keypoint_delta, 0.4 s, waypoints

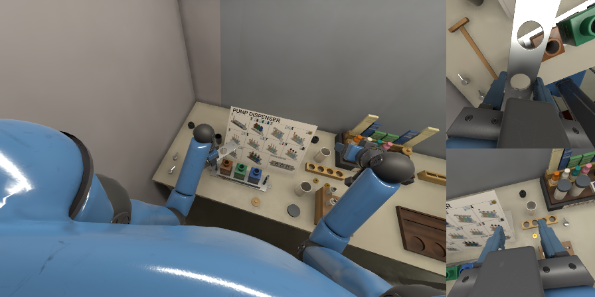R 454 531 324, 24 71 66, 94 0 -34, 61. L -61 714 384, 3 100 9, 56 5 -83, 49. Base. Head 18 58. Camera 1688, 0 85 53, 100 0 0

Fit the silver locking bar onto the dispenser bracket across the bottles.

R500500501 L606497483466500494547499498 B500500500
